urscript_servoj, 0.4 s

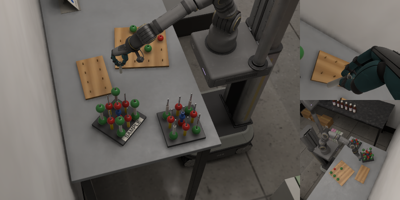R joints -39 20 -27 97 -24 36 56, 559 83 195, 3 1 -100, 91 -42 2, 4, tips 13 30 104, 18 45 105, 3 48 106. Torso joints 575. Base. Camera 718 1083 1484, -15 -52 -84, -96 27 1
servoj([-0.6830, 0.3517, -0.4796, 1.6953, -0.4116, 0.6370, 0.9845])
rq_move(243)
set_thumb([0.013, 0.030, 0.104])
set_index([0.018, 0.045, 0.105])
set_middle([0.003, 0.048, 0.106])
set_torso([0.575])
set_base([0.000, 0.000, 0.0000])

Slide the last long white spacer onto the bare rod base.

servoj([-1.0176, 0.2459, -0.4885, 1.7347, -0.5950, 0.9543, 1.4399])
rq_move(255)
set_thumb([0.013, 0.039, 0.101])
set_index([0.018, 0.041, 0.103])
set_middle([0.004, 0.043, 0.104])
set_base([0.000, 0.000, -0.0001])
